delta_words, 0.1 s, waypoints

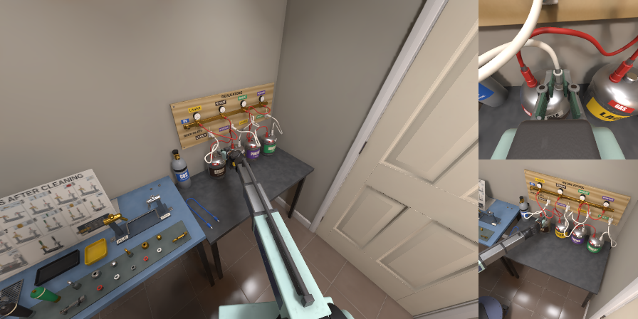R -136 647 920, -58 32 75, 79 1 61, 15. Head -4 38. Camera 866, 0 62 79, 100 0 0

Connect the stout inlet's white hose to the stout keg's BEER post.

R left 4 down 21 away 2 tipnear 2 tipright 1 close 15 E499500
